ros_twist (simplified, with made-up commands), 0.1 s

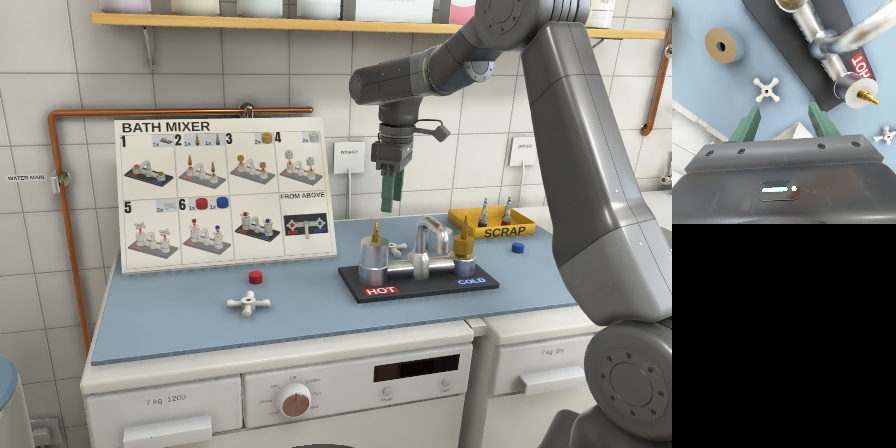R 573 -302 138, 0 1 -100, -29 96 1, 69. Base. Camera 71 589 471, 54 -76 -36, -81 -59 3

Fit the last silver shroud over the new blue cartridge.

twist: {linear: {x: -0.047, y: -0.203, z: -0.079}, angular: {x: 0.01, y: 0.00, z: 1.46}}
gripper: {position: 0.069}
cmd_vel: {linear: {x: 0.000, y: 0.000}, angular: {z: 0.00}}
